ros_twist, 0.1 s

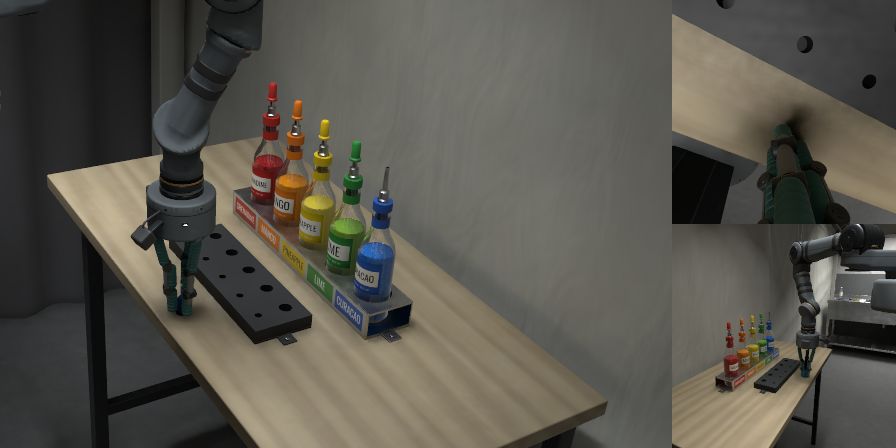R 397 -81 19, 1 -1 -100, 94 -34 1, 12. Camera -137 -1221 883, 51 71 -49, 84 -54 9

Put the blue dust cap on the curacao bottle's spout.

twist: {linear: {x: 0.000, y: 0.000, z: 0.045}, angular: {x: 0.00, y: 0.00, z: 0.00}}
gripper: {position: 0.007}
